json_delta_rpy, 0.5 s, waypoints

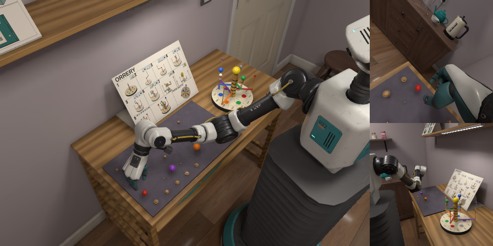R 587 -333 888, -1 0 -100, 87 50 0, 21, tips 15 21 124, 15 72 125, 6 43 74, -10 40 66, -22 39 59. Base. Camera 756 260 1902, -35 -56 -75, -85 53 0

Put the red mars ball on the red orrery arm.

{"arm": {"position": {"x": -4.0, "y": 17.8, "z": -50.6}, "rotation": {"roll": -0.2, "pitch": -0.2, "yaw": 0.0}, "thumb": {"thumb_x": 0.2, "thumb_y": -0.1, "thumb_z": -0.3}, "index": {"index_x": -0.1, "index_y": 0.0, "index_z": 0.0}, "middle": {"middle_x": 0.1, "middle_y": 0.0, "middle_z": -0.5}, "ring": {"ring_x": -0.1, "ring_y": 0.3, "ring_z": -0.9}, "little": {"little_x": 0.4, "little_y": 0.1, "little_z": -0.4}}, "base": {"forward": -0.1, "left": 0.0, "turn_left": 0.0}}
